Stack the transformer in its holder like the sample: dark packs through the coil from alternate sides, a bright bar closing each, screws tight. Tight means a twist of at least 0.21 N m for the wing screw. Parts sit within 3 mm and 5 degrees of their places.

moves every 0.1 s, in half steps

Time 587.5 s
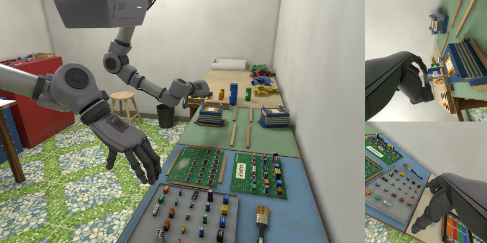C523 R469578366500600500596500473096t515488623i526605624m505606625r484606622l460602603e373496354 L523594550504551586402519493013t516474609i523435609m505456564r488457556l472460551e424544527

L500514500i500503499m500499499
L500504500t501497499i500502500m500500501r500500501l500501501
Li500501500m500500502r500501502l500501502
Lm500501503r500501503
Li500502499m500501503l500501502
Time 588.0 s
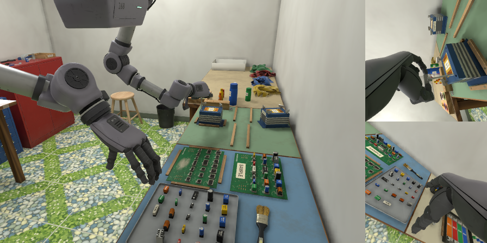C523 R469578366500600500596500473096t515488623i526605624m505606625r484606622l460602603e373496354 L523595550504551586402519493014t517474609i523434610m505456566r488458559l472461553e424544527

L503502501505498502500
L503504501508498505500
L504504499508500505500
L502504499507500506500m500500501r500501501l500500501
hold
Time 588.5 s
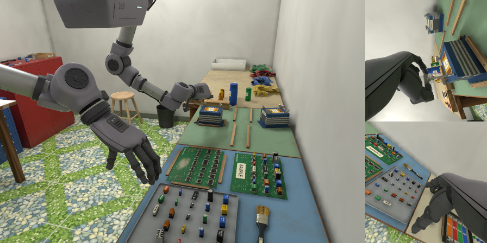C523 R469578366500600500596500473096t515488623i526605624m505606625r484606622l460602603e373496354 L523596551501545589401515494013t517474609i523434609m505456568r488459560l473461554e426545526

hold
hold
L500502500
L499504503
L501506502
L500506500
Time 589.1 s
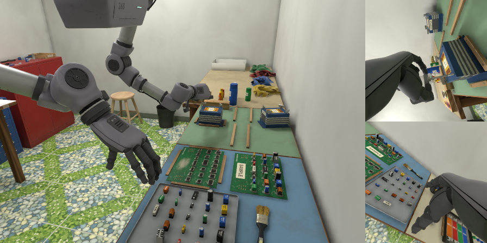C523 R469578366500600500596500473096t515488623i526605624m505606625r484606622l460602603e373496354 L523597551501545589401515494013t517474609i523434609m505456568r488459560l473461555e427546526

hold
L500502500
hold
L500500500
Lt500496498i500503499
L499508498504500501500t500495498i500504499m500499498r500499499l500500499
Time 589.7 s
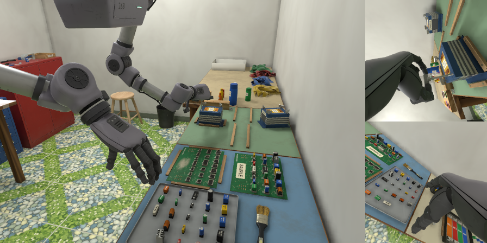C523 R469578366500600500596500473096t515488623i526605624m505606625r484606622l460602603e373496354 L523597551501545589401515494013t517474609i523434609m505456568r488459560l473461555e427546526

L499518496508500499500t500494498m500500497r500499498l500499498
L501522496506500500500i499505499m500500497r500499497
L499522498m500500497l500499498
L500518500m500499498r500499498l500499498
L500514500
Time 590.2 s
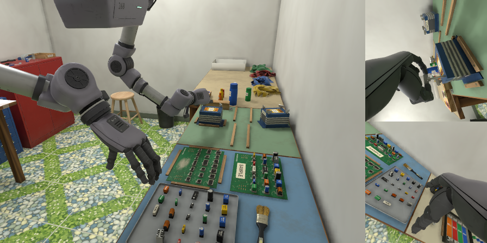C523 R469578366500600500596500473096t515488623i526605624m505606625r484606622l460602603e373496354 L523602550501542591401516494013t516474609i523435610m505456564r488458557l472460552e430547525

L500508500
Lt502493497i500506497m500500499
hold
Lt502492497i499507497
Lt502490496i499508497
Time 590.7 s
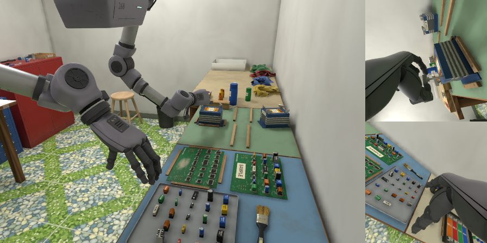C523 R469578366500600500596500473096t515488623i526605624m505606625r484606622l460602603e373496354 L523603550501542591401516494013t515474609i523435609m505455563r488457556l472460551e430547525

L500506500t502489496i499509497
L500510500t503488495i499510496
L498514501t504487495
L498516501
L500508500t500494499i500505499r500500499
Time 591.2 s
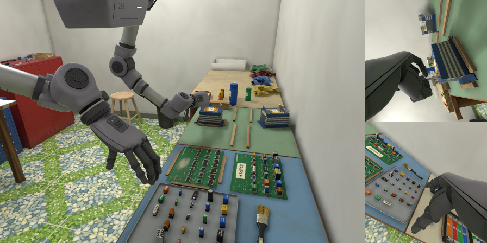C523 R469578366500600500596500473096t515488623i526605624m505606625r484606622l460602603e373496354 L523606550501542591401516494000t518463605i522444606m505455563r488457556l472460551e431548525

Lt499496499i499505499
Lt499500501i500501501
Lt499501502i500499502
L501500502t499499501i500501501
Lt499500501i500501501m500500501r500500501
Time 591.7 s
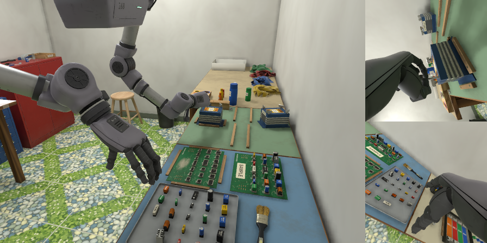C523 R469578366500600500596500473096t515488623i526605624m505606625r484606622l460602603e373496354 L523606550501542591401516494000t517461606i522447607m505455563r488457555l472460551e431548525

Lt499508503i501493502m500501504r500501504l500502503
L500500500t499516503i501482503m500499507r500502508l500501504
Lt500519502m500501510r500501507l501502507
Li501485501r500501506l500502506
Lt500508500m500501505r500501504l500501504
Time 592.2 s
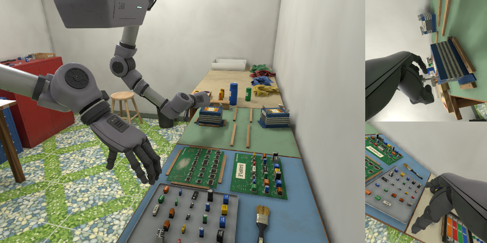C523 R469578366500600500596500473096t515488623i526605624m505606625r484606622l460602603e373496354 L523606550501542591401516494021t516479609i523430610m505457573r489459564l473462558e431548525

Lt500503500
Li500499500
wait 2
L501496496
L500486487
L499480485
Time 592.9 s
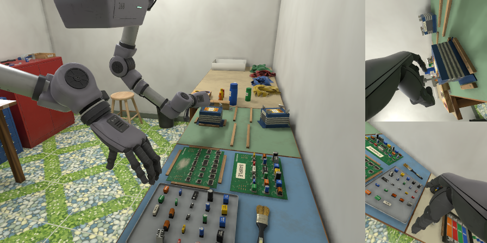C523 R469578366500600500596500473096t515488623i526605624m505606625r484606622l460602603e373496354 L523605549501542591401516494025t516482609i523425610m505457574r489460566l473462559e431548524

L500478489
L500482494
hold
hold
hold
hold
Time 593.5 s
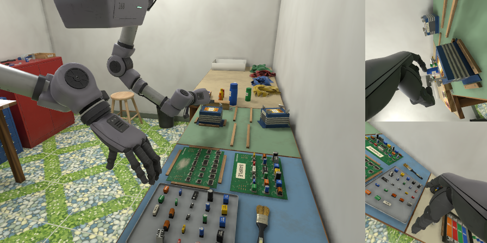C523 R469578366500600500596500473096t515488623i526605624m505606625r484606622l460602603e373496354 L523601548501542591401516494025t516482609i523425610m505457574r489460566l473462559e429547522

hold
L502500499
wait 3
Li500499501
Lt500504506i500494508m500499509
Lt499513514i501482515m500493529
Lt499525514i502477513m500466546
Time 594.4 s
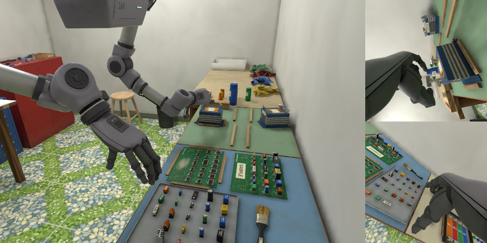C523 R469578366500600500596500473096t515488623i526605624m505606625r484606622l460602603e373496354 L523601547501542591401516494034t515486615i524417619m505456586r489460566l473462559e429547522

Lt500526508i502477506m500445540
Lm500450521
Lm500467504
Lm500485500
hold
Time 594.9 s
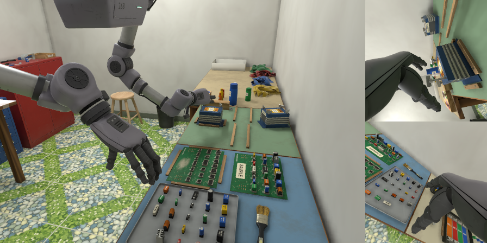C523 R469578366500600500596500473096t515488623i526605624m505606625r484606622l460602603e373496354 L523601547501542591401516494096t515512623i526395624m505396625r489460566l473462559e429547522

Lm500498500
Lt500494501i499506501m500502499
L501494502496496499500t500490501i499509501m500506499
L503488501489490498500t500488501i499511501m500509500
L503488501483482495500t500489500i499510500m500510500
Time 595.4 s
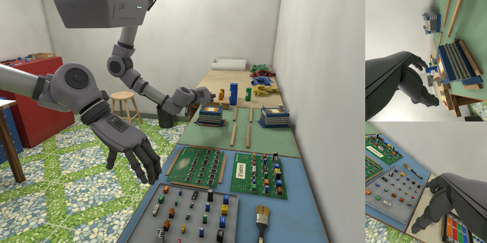C523 R469578366500600500596500473096t515488623i526605624m505606625r484606622l460602603e373496354 L523600548497547588402516488083t515501624i525405625m505401625r489460566l473462559e429547522

L503488503477476496500t500489500i499511500m500511500
L504488505471470496500t499489500i499511500m500511500
L504488505466466493500t499489500i499511500m500511500
L505490502464462490500t500488500i499511500m500511500
L504490505461460487500t500489500i499511500m500511500
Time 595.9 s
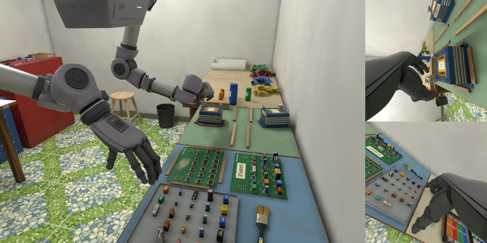C523 R469578366500600500596500473096t515488623i526605624m505606625r484606622l460602603e373496354 L523598548477572566412514454048t515484624i523422625m505418625r489460566l473462559e434549519

L503490508464458483500t500490500i499511500m500511500
L501490508465458481500t500491500i500505500m500511500
L500492506466458478500t500498500i499505500m500510500
L498492507468460476500t500497500i500504500m500505500
L498494507471460472500t500501500i500501500m500499500
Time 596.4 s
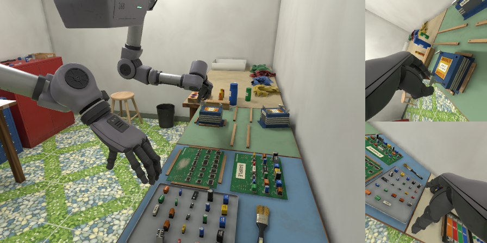C523 R469578366500600500596500473096t515488623i526605624m505606625r484606622l460602603e373496354 L523597548476593528439508421028t515475624i522433626m505432625r489460566l473462559e439550526

L496496508474460471500t501493499i500503499m500501499r500500499l500500499
L496496506476462470500t500499500i500501500m500502500r500501500l500501500
L498498505480466473500t500497500i500502500m500501500r500500499
L497500503484472478500t500492498i500505499m500504499r500500498l500500499
L499502503489478483500t500499500i500501500m500500501r500499500l500499500
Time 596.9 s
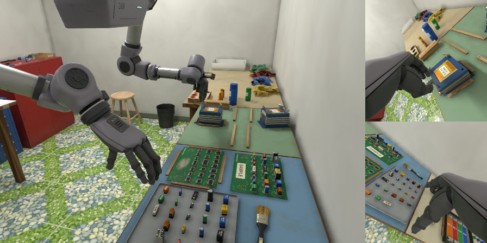C523 R469578366500600500596500473096t515488623i526605624m505606625r484606622l460602603e373496354 L523596549495600504468502405018t515469623i522436625m505434624r489460565l473463559e437548535

L498506501491486488500t500502500i500498500m500501500r500500501
L498506501495492491500m500499501l500500501
hold
L500502500500498500500
hold
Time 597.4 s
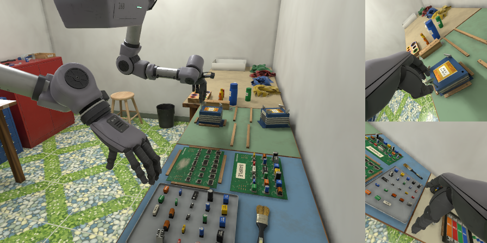C523 R469578366500600500596500473096t515488623i526605624m505606625r484606622l460602603e373496354 L523598549500600500474500403024t515473624i522433625m505433625r489460566l473462559e436547537

L500500500500500500500
L501500502
L501508504
L504512505
L503508503
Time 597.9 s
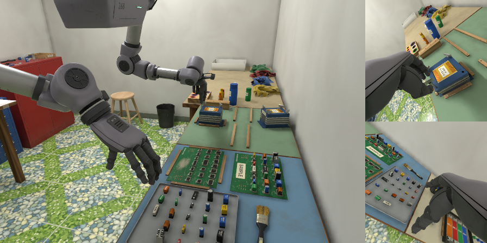C523 R469578366500600500596500473096t515488623i526605624m505606625r484606622l460602603e373496354 L524599550500600500474500403024t515473624i522433625m505433625r489460566l473462559e436547538

L501502502
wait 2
Lt500499500i500501500m500502500
Lt500496500i500504500m500505500
Lm500505500
Lt500496500i500504500m500505500
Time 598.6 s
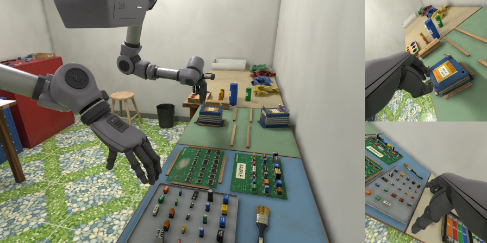C523 R469578366500600500596500473096t515488623i526605624m505606625r484606622l460602603e373496354 L524599550500600500474500403018t515470624i522436625m505437625r489460566l473462559e436547538

Lt500497500i500504500m500505500
Lt500497500i500504500m500505500
Lt500497500i500504500m500506500
Lt500497500i500505500m500506499
Lt500497500i500505500m500506499
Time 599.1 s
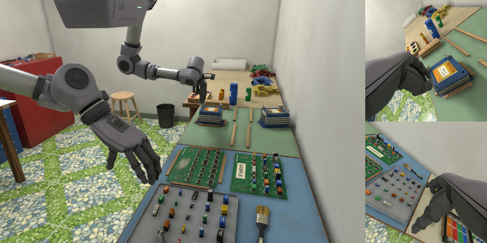C523 R469578366500600500596500473096t515488623i526605624m505606625r484606622l460602603e373496354 L524599550500600500474500403006t515465624i521442625m505445625r489460566l473462559e436547538

Lt500497500i500505500m500504500
Lt500497500i500505500
Lt500501500i500502500m500499500
Lt501488496i500505498m500505497r500500499l500500499
Lt503476490i499510495m500511493r500500497l500500497
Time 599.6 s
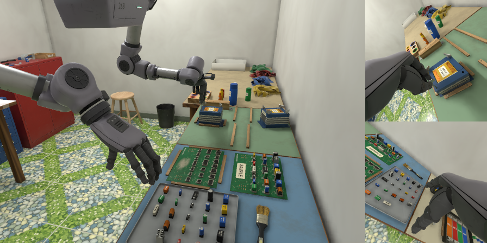C523 R469578366500600500596500473096t515488623i526605624m505606625r484606622l460602603e373496354 L524599550500600500474500403001t515464624i521447625m505448625r489460566l473462559e436547538

Lt504469485i499514493m500514491
Lt504472486r500500497
Lt503472486i499515493m500514492r500500497l500500498
Ll500500498
Lt503473487r500500497l500500498
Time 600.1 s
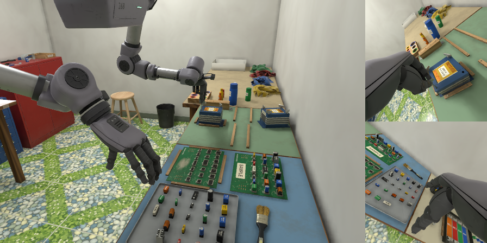C523 R469578366500600500596500473096t515488623i526605624m505606625r484606622l460602603e373496354 L524599550500600500474500403000t515460623i521447625m505449624r489460561l473462555e436547538

L499504498499500498500r500499497l500500498
L495516498501500496500
L489524498500500494500r500499498l500499498
L482524498496500489500
L480524497495500487500t504472486r500499498l500499498
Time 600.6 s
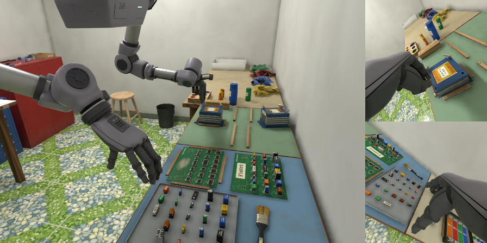C523 R469578366500600500596500473096t515488623i526605624m505606625r484606622l460602603e373496354 L523600550507600500474502403000t515460623i521447625m505450624r488459558l473462553e432545538

L483528495497500492500
L492532495
L493536494t503473487r500499499l500499499
L492538495
hold
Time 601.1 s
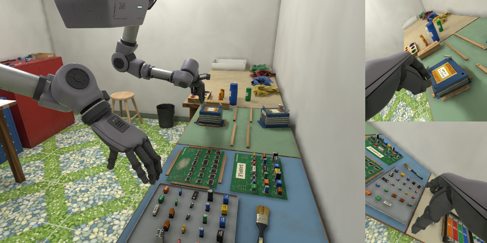C523 R469579366500600500596500473096t515488623i526605624m505606625r484606622l460602603e373496354 L523600550511599499474502404000t516459622i521446625m505449624r488457556l472460551e430544538

hold
hold
L490534495
L494522496499500503500
L499508496500500500500
L499502496
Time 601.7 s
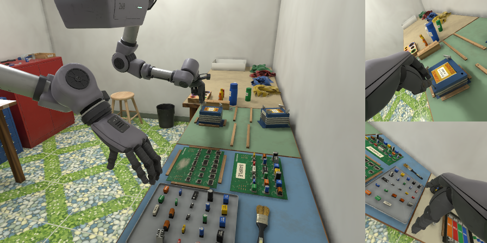C523 R469579366500600500596500473096t515488623i526605624m505606625r484606622l460602603e373496354 L523600550511599499474502404000t516459622i521446625m505449624r488457555l472460551e430545538

L498502494
L499502496
hold
hold
L495502491511500494500
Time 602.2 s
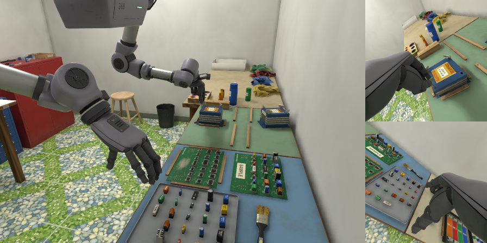C523 R469578366500600500596500473096t515488623i526605624m505606625r484606622l460602603e373496354 L523600549511599499474502404000t516460623i521446625m505449624r488457555l472460551e430545538

L493504486519500489500
L493506486514500493500
L499508496
L501510502
L501508502497500499500
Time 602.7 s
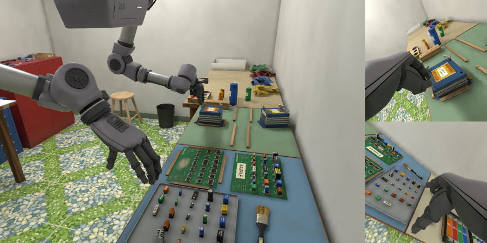C523 R469578366500600500596500473096t515488623i526605624m505606625r484606622l460602603e373496354 L522601548516598509474513404000t516460623i521446625m505449624r488457555l472460551e427545530

L500506500
Lt503472486i499515493l500499500
L500500500500500500500
hold
L500502500
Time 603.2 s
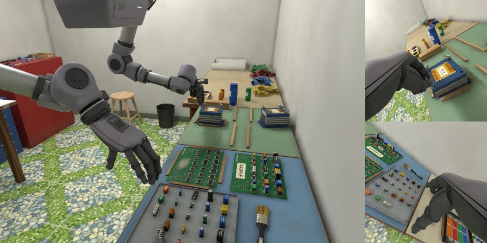C523 R469578366500600500596500473096t515488623i526605624m505606625r484606622l460602603e373496354 L522602548517598508474512404000t516460623i521446625m505449624r488457555l472459551e427545531

L503506501498500501500
L503508501496500501500
L501510504496500501500
L501512502496500501500
hold
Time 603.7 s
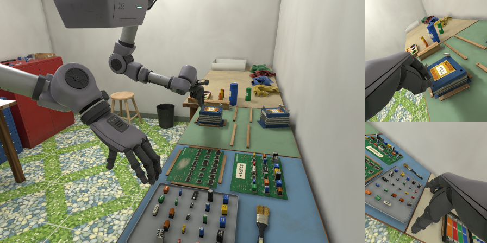C523 R469578366500600500596500473096t515488623i526605624m505606625r484606622l460602603e373496354 L522604548515599505474509404000t516460623i521446625m505449624r488457555l472459551e428545532

L502502499
hold
hold
L500504500
L500508500
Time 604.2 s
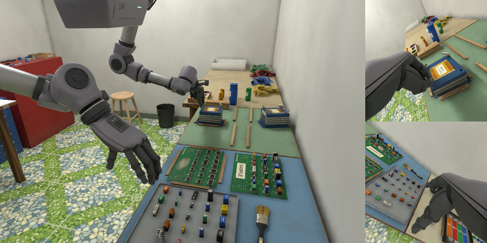C523 R469578366500600500596500473096t515488623i526605624m505606625r484606622l460602603e373496354 L523605548515599505474509404000t516460623i521446625m505449624r488457555l472459551e429545532

L500510500
L500510500
hold
hold
hold
L500504500502500499500
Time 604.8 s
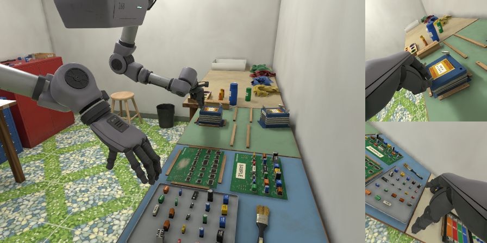C523 R469578366500600500596500473096t515488623i526605624m505606625r484606622l460602603e373496354 L523607548516599505474509404000t516460623i521446625m505449624r488457555l472459551e429546532

L500508500
L499512498501500497500
L500512500
L500506500
hold
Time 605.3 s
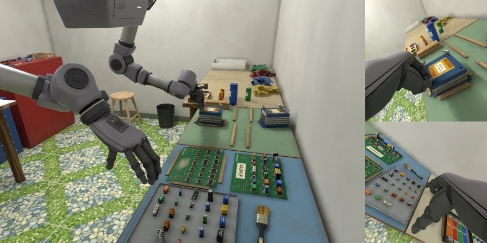C523 R469578366500600500596500473096t515488623i526605624m505606625r484606622l460602603e373496354 L522609548517598507474511404000t516460623i521446625m505449625r488457555l472459551e429546532

hold
Lt503478490i499511496m500511494
Lt501492497i500504498m500504498
Lt500501500i500499500m500499500
hold
Lt500501500i500499500m500499500
hold
Lt500503500i500497500m500497500
Lt500508501i501493500m500491500r500501503l500501502
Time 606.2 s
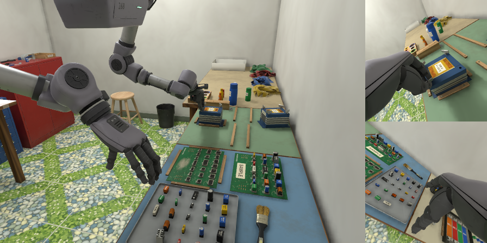C523 R469578366500600500596500473096t515488623i526605624m505606625r484606622l460602603e373496354 L523609548517598506474511404002t516463623i521444625m505447625r488457555l472459551e429546532

Lt500513501i501489500m500486500r500501505l501502505
Li501492500m500489500r500501506l501503505
Lt499504500r500501506l500502506
Lm500499500r500501505
Lr500501504l500500503
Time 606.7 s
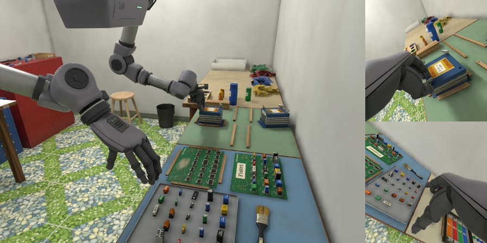C523 R469578366500600500596500473096t515488623i526605624m505606625r484606622l460602603e373496354 L523609548517598506474511404025t515474624i522434625m505433625r489459563l473463557e429546532

hold
L500498500
L500488500
L500476500
L500474500
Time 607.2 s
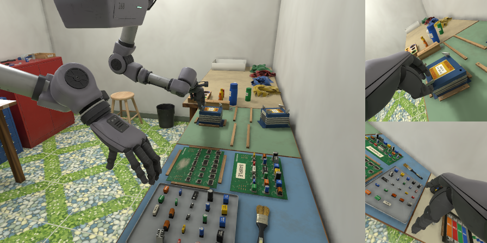C523 R469578366500600500596500473096t515488623i526605624m505606625r484606622l460602603e373496354 L523606548517598506474511404024t515473624i522434625m505434625r489460566l473462559e428545532

L500480500
L500488500
hold
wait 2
Lt500501501i500498501
Lt500509502i501489502m500507496
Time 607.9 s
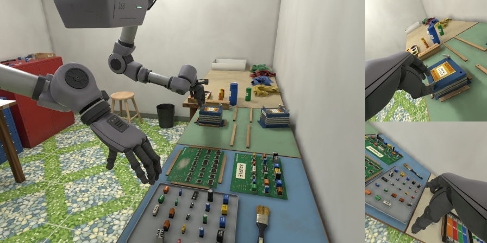C523 R469578366500600500596500473096t515488623i526605624m505606625r484606622l460602603e373496354 L523603548517598507474511404026t515474624i522432626m505434625r489460566l473462559e428545532

Lt500523502i502475502m500518478
Lt500531500i503469500m500520462
Lt501530497i503473497m500512460
Lm500505472
Lm500502489
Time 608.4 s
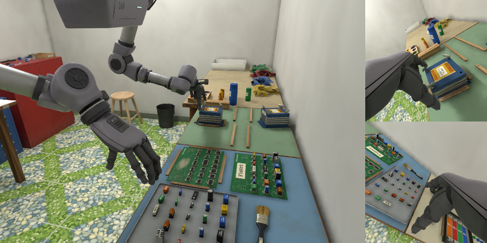C523 R469578366500600500596500473096t515488623i526605624m505606625r484606622l460602603e373496354 L523603548517598507474511404068t515509624i526397625m505455580r489460566l473462559e428545532

Lt500503499m500501495
hold
Lm500500498
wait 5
L506492504501506502500t500492502i500503501
L515486507503514501500t499488501i499506501
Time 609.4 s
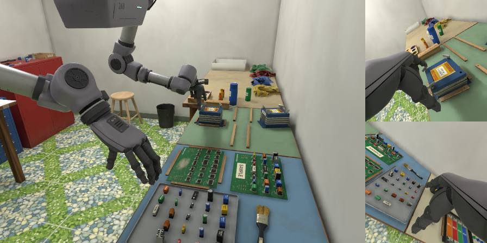C523 R469578366500600500596500473096t515488623i526605624m505606625r484606622l460602603e373496354 L523603548516598506472511405069t515511623i526396625m505456575r489460566l473462559e428545533

L524486513503524503500t500486501i499510501
L529488515504534505500t500488496i499510500
L534488517504540505500t500490492
L538490518506544504500t500490487i500506497
L536492517505540502500t500490487i499507493
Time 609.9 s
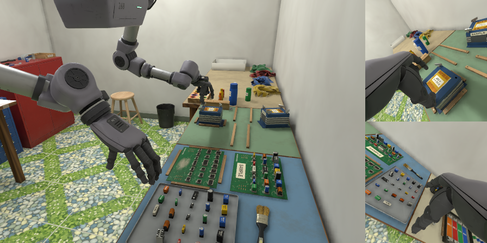C523 R469578366500600500596500473096t515488623i526605624m505606625r484606622l460602603e373496354 L532599552514599506443513419042t515490617i524410626m505456575r489460566l473462559e431542546

L529492515503532503500t500490492i499509489
L521494510503522501500t500490496i500509486
L515498505503514501500t500497499i499509490
Lt500497499i499510495
L503498501t500498499i500501500
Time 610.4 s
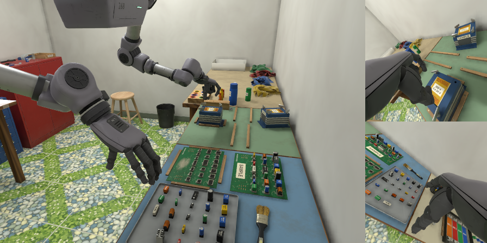C523 R469578366500600500596500473096t515488623i526605624m505606625r484606622l460602603e373496354 L537598555514599506428514432023t515479608i523426610m505456575r489460566l473462559e434540554

Lt501489498i500505498m500500498r500500498l500500499
Lt500499501i500502500m500500499r500500501l500500501
Lt500501500i500505498r500501500l500500501
Lt500506501i500500501m500500501r500500501l500500501 B501504504
Lt500502500i500501500 B503514516
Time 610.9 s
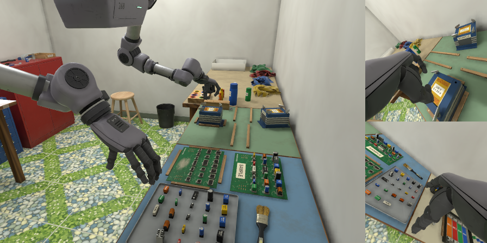C523 R469578366500600500596500473096t515488623i526605624m505606625r484606622l460602603e374496354 L537598555514599505429514431018t516477608i523430609m505456574r489460566l473462560e434539555

Lt500494498i499507498m500500498r500500498l500500498 B506527534
L503498508t500499500i500501500m500500501r500500501l500500499 B509539549
Li500499501m500500501r500500501 B510547558
Ll500500501 B509547558
B508541551
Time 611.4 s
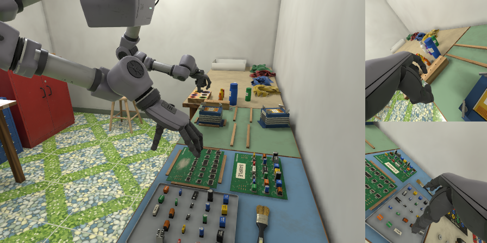C523 R496578393500600500600500491096t515488623i526605624m505606625r484606622l460602603e404496363 L528598591513599508442514420017t516476608i523431610m505456574r489460566l473462559e426539572

B507530538
B504516521
hold
hold
hold
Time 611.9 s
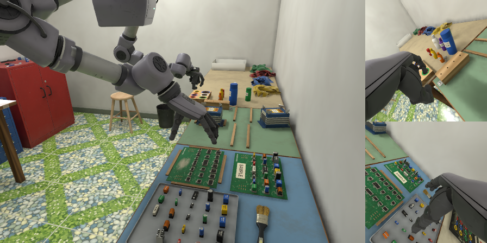C523 R505578405500600500600500499096t515488623i526605624m505606625r484606622l460602603e416496369 L522598605512599508448513416018t516477608i523431610m505456575r489460566l473462560e423539578

hold
hold
hold
L506498504500506500500
L515496512503514501500
